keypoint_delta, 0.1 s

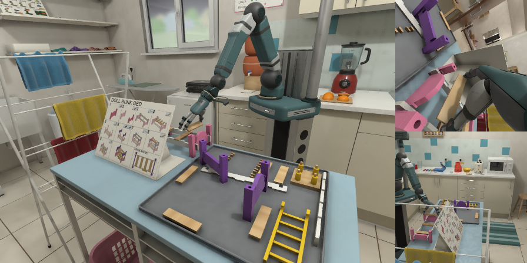R -38 334 924, -35 92 18, -60 -7 -80, 96, tips 14 -20 118, 21 112 120, 4 128 116. Base. Camera 462, -2 37 93, 100 4 0

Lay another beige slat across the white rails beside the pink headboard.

R497533504497500502498500501t500507503i500493502m500500500 B500500500
